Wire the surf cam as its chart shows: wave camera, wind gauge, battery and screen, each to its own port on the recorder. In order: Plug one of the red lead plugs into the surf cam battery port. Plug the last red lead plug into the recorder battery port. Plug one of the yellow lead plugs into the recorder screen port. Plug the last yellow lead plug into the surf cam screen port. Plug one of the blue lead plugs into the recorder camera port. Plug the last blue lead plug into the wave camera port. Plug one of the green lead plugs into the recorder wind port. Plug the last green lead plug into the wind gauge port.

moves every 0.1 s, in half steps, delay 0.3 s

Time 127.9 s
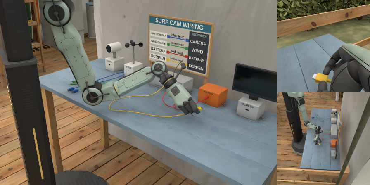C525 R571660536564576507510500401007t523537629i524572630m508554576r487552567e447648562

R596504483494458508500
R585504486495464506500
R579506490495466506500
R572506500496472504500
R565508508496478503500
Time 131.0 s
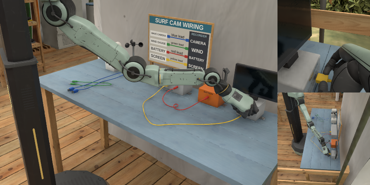C525 R626665542535586537572501431007t522537628i524572630m508554576r487552567e497613550

R507500517
R509498518
R508498520
hold
hold
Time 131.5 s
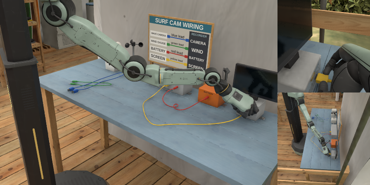C525 R627665542535586537572501430007t521537628i524572630m508554576r487552567e497612551

hold
R505502513
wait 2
R504504515
R505506516
R505506518
R504506520
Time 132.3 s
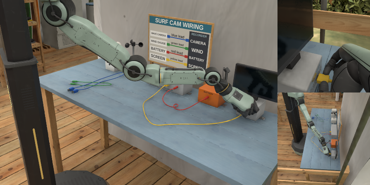C525 R627665543536586537572501430006t520538628i524572630m508554576r487552567e497612551

R506506519
R508504515
R508504515
R505504516
Rt506516494
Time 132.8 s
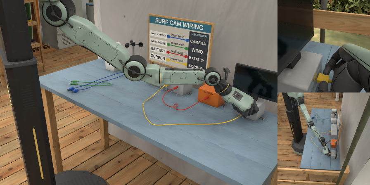C525 R627665543536586538572501430006t521538628i524572630m508554576r487552567e498612551

hold
hold
R503502508
R499500502
R498500499
